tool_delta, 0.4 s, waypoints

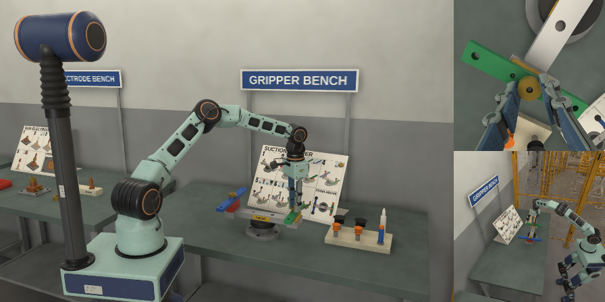R 241 591 1433, 1 100 2, -35 -2 94, 29. Base. Camera 1581, -1 25 97, 100 3 0

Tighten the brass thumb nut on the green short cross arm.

R500500501500500603491 B500500500
